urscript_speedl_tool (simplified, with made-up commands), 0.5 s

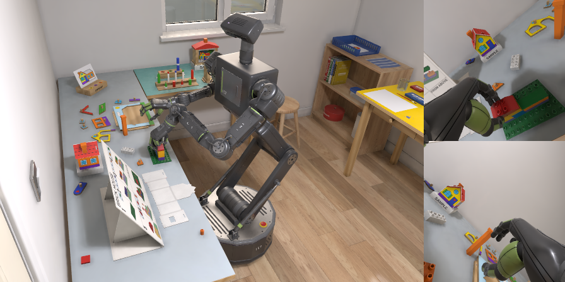R -328 999 1705, -70 71 -9, -64 -68 -35, 55, tips 15 12 124, 24 81 125, 6 81 125, -10 40 66, -22 39 60. L -229 1024 1455, 3 100 5, 93 -4 36, 26, tips 15 -23 124, 24 -64 125, 6 -64 125, -10 -43 56, -22 -41 51. Base. Camera 1109, 2 56 83, 100 -3 0

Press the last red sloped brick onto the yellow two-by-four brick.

right: speedl(in_tool([-0.001, -0.001, -0.002, 0.00, 0.00, 0.00]), a=5)
right: rq_move(109)
right: set_thumb([0.000, 0.000, 0.000])
right: set_index([0.000, 0.000, 0.000])
right: set_middle([0.000, 0.000, 0.000])
right: set_ring([0.000, 0.000, 0.000])
right: set_little([0.000, 0.000, 0.000])
left: speedl(in_tool([0.000, 0.000, 0.017, 0.00, 0.02, 0.00]), a=5)
left: rq_move(227)
left: set_thumb([0.002, -0.012, -0.006])
left: set_index([-0.001, 0.005, -0.002])
left: set_middle([0.000, 0.005, -0.002])
left: set_ring([0.000, 0.000, 0.000])
left: set_little([0.000, 0.000, 0.000])
set_base([0.000, 0.000, 0.000])
